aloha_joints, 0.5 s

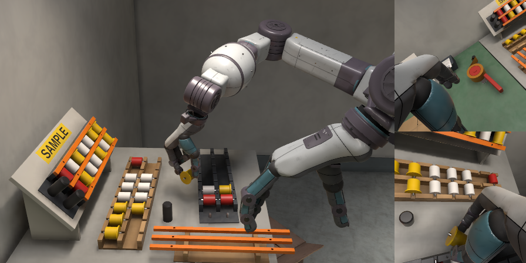R joints 142 41 -110 107 85 -80 99, 726 -127 98, -28 20 -94, 79 -50 -34, 14, tips 21 33 153, 23 81 155, 9 55 79. L joints 91 83 -16 130 88 -99 42, 520 398 335, 0 0 -100, -100 0 0, 119, tips 22 14 152, 30 -130 154, 6 -130 154. Torso joints 349. Base. Camera 654 929 726, 4 -91 -42, -100 -4 0
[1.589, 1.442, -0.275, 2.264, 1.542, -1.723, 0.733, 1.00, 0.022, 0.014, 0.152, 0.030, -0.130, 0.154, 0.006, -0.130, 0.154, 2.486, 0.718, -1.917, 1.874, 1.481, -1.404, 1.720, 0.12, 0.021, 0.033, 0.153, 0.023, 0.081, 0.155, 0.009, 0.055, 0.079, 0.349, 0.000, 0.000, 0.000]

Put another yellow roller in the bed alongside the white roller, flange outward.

[1.591, 1.439, -0.275, 2.264, 1.541, -1.726, 0.734, 1.00, 0.022, 0.014, 0.152, 0.030, -0.130, 0.154, 0.006, -0.130, 0.154, 2.529, 0.799, -1.962, 1.972, 1.594, -1.553, 2.385, 0.00, 0.022, 0.040, 0.152, 0.024, 0.074, 0.153, 0.009, 0.055, 0.080, 0.349, 0.000, 0.000, 0.000]
